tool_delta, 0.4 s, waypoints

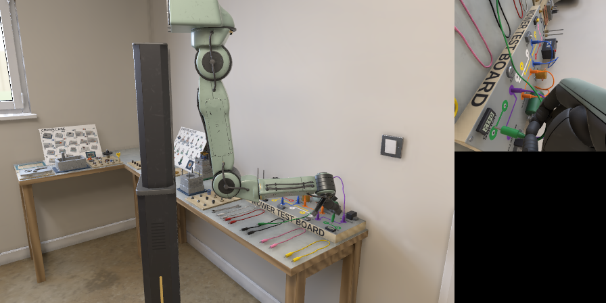R 447 554 1247, 69 69 22, -32 1 95, 0, tips 23 46 129, 25 62 131, 8 54 75, -14 51 68. Base. Camera 671, 0 23 97, 100 0 0

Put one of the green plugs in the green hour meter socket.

R486517540502481504500t504524484i505477482m500500500r500500500 B500500500
